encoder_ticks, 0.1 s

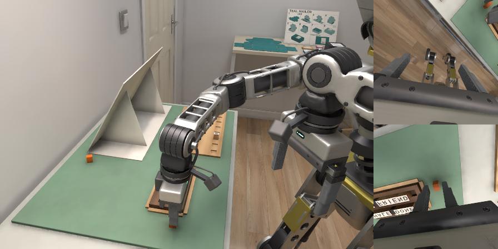R joints 80 3 -81 50 -103 90 -103, 557 -23 53, 0 0 -100, 51 86 0, 29. L joints 109 40 -86 110 -70 99 -108, 381 135 237, 0 0 -100, 0 -100 0, 110. Torso joints 418. Base. Camera 703 431 570, -30 -82 -49, -95 32 3
2963,2081,1124,2618,880,3077,874,29,3291,2504,1064,3303,1246,3180,824,110,418,0,0,2048

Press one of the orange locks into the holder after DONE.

2971,2079,1130,2616,882,3086,964,29,3291,2504,1064,3303,1246,3180,823,110,418,0,0,2048
